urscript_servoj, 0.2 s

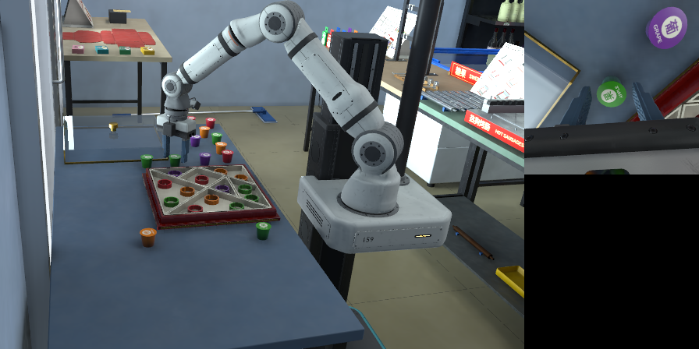R joints 129 42 90 0 48 94, -313 -464 815, 0 0 -100, 68 73 0, 54. Torso joints 415. Base. Camera 1273 -683 1478, -87 27 -40, 26 96 9
servoj([2.2487, 0.7308, 1.5725, 0.0012, 0.8400, 1.6385])
rq_move(129)
set_torso([0.415])
set_base([0.000, 0.000, 0.0000])

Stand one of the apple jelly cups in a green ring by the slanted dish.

rq_move(183)
set_base([0.000, 0.000, -0.0002])
